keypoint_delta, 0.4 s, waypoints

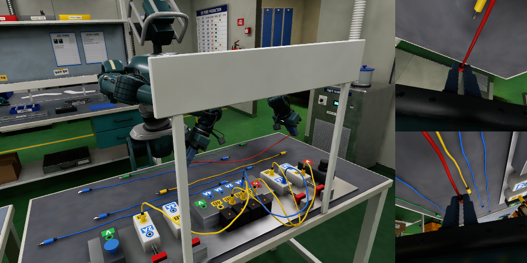R -63 442 819, -49 82 -28, 32 -13 -94, 9. L 424 443 1070, 51 83 24, -56 10 82, 10. Base. Camera 530, -2 36 93, 100 4 0

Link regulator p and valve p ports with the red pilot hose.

R495420484576530494557526511 L538419504453531435449529461 B499500500
